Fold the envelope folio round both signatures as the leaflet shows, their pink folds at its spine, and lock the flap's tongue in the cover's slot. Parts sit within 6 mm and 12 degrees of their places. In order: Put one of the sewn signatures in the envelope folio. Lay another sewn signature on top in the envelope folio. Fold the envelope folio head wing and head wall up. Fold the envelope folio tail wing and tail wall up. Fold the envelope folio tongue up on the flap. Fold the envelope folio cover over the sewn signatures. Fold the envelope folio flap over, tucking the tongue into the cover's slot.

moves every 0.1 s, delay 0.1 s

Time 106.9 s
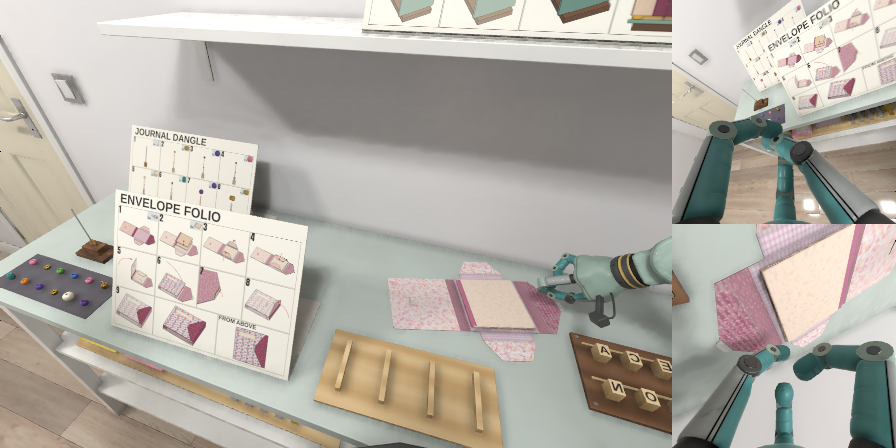C538 R615635364465581547451441565010t500500646i517510609m484510609e637578267 L379578296508542590599506488011t500479637i510495635m491497635e396500282

Lt500513506i501497489m498496489
Lt500504501i502498497m497498497
Li501499498m499499498
L500500499500501500500
L503501499498504501500
L509505498493511504500
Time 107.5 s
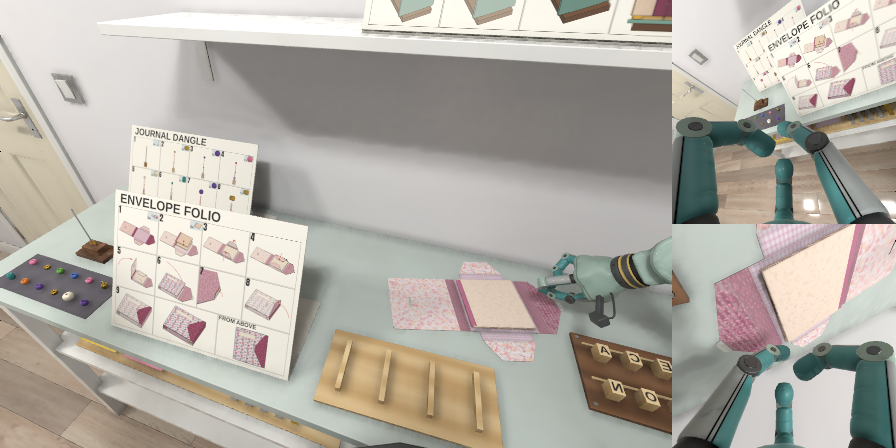C538 R615635364465581547451441565010t500500646i517510609m484510609e637578267 L380578296509542590599506488009t500500647i516490608m484491608e396500282

L515510495487519507500
L519514490482528509500e523503520
L519517482476536512500e529503523
L515518471470542515500e536506527
L505515460464548519500e543510533
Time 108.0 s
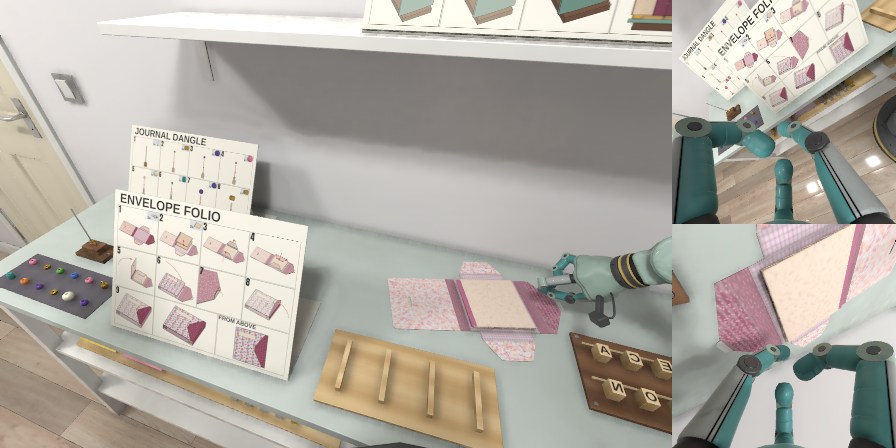C538 R615635364465581547451441565010t500500646i517510609m484510609e637578266 L387584293531563571587510452009t500500647i516490608m484490608e404500288

L491507453459552521500e548514534
L472493451456555524500e552518533
L454475457453557526500e555522531
L440454471452558527500e557525529
L433436494452557528500e557528526
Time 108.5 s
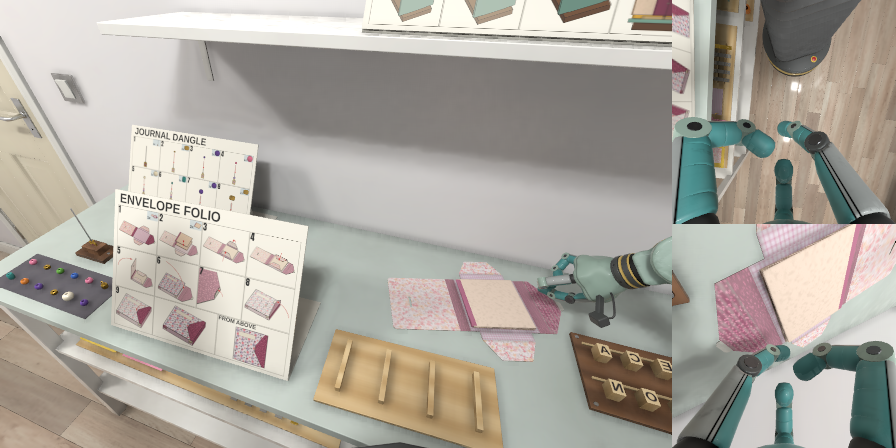C538 R615635364465581547451441565010t500500646i517510609m484510609e637578266 L380585270526595484521478405009t500500647i516490608m484490608e426506302

L434423520453555528500e556530521
L443417546456552528500e553530516
L457417565460548526500e549529512
L473425575464542523500e543527509
L487437575470536519500e536524506
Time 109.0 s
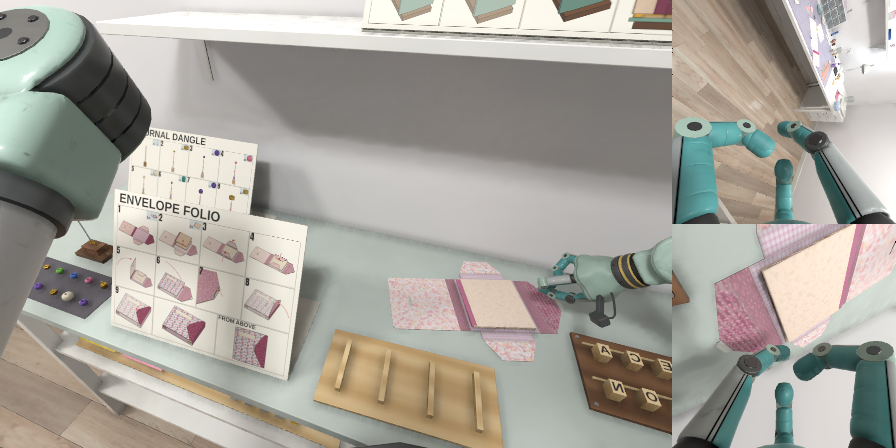C538 R615635364465581547451441565010t500500646i517510609m484510609e637578266 L350549280446553435476416451009t500500647i516490608m484490608e451518311

L497452566476528515500e528519503
L502467550483520511500
L502482530490512507500
L500492512
L499497501499502501500
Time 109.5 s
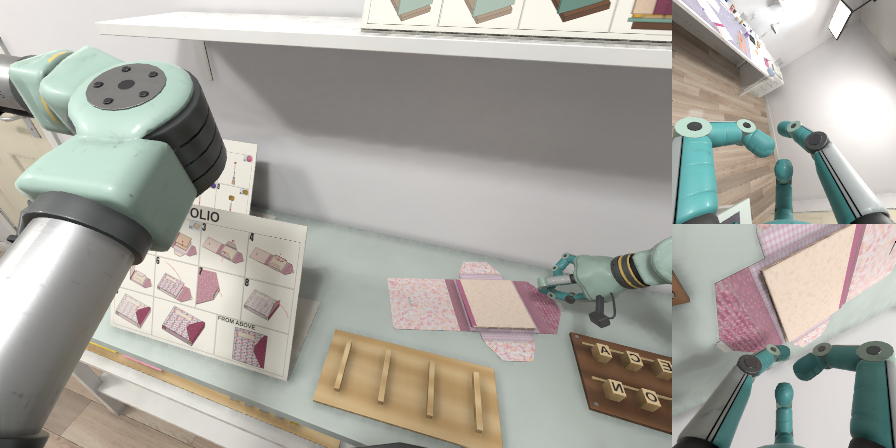C538 R615635364465581547451441565010t500500646i517510609m484510609e636578266 L347527309413515452485401494009t500500647i516490608m484490608e463526312

hold
hold
hold
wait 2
L498500497
hold
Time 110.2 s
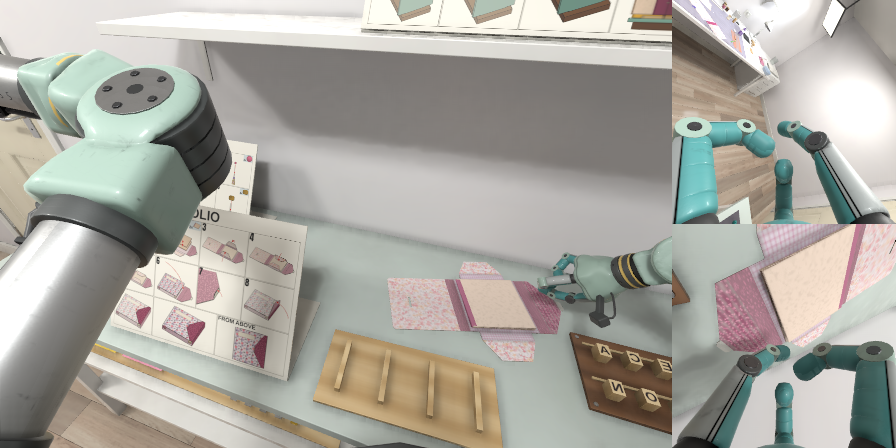C538 R615635364465581547451441565010t500500646i517510609m484510609e637578266 L347526310412514454486401496009t500500647i516490608m484490608e464526312

L498499497
L498499498
hold
hold
L475498493493505504500
L453498487485509507500
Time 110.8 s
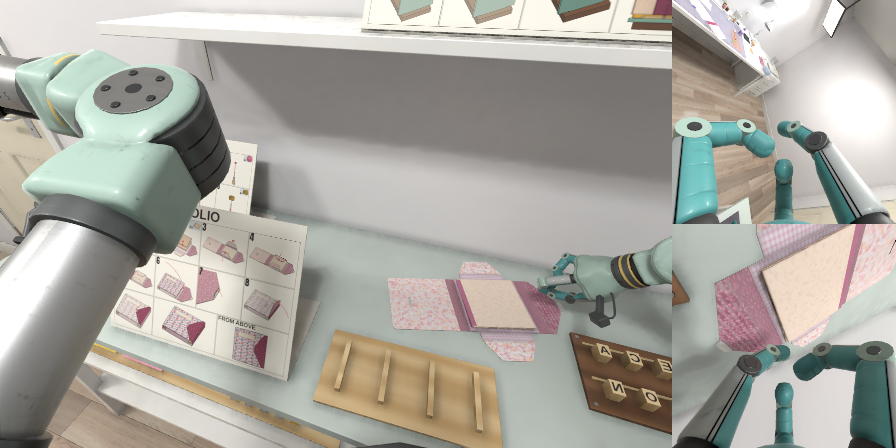C538 R615635364465581547451441565010t500500646i517510609m484510609e637578266 L347526309412514454486401496009t500500647i516490608m484490608e463526312

L443500487480513508500
L449501493478515507500
L463502499479515506500
L475503502480514505500
L485503505481513504500
